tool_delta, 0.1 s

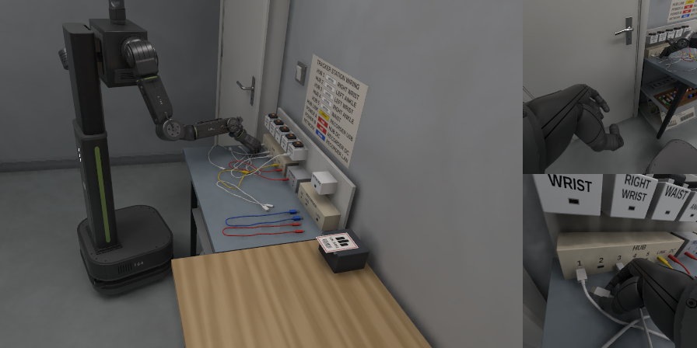R 54 831 1686, 21 86 47, 92 0 -40, 4, tips 13 28 104, 13 51 105, 5 37 55, -8 34 49, -18 33 45. L -551 663 2071, 16 85 -50, -95 0 -31, 15, tips 14 -20 90, 14 -58 91, 6 -37 62, -8 -34 56, -18 -33 50. Base. Camera 843, 5 49 87, 100 -10 0

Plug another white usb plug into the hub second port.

R500500501500500500496t500509497i502490496m500500499r500501499l500501498 L500500500t500500500i500499501m500500499r500500500l500500500 B500500500
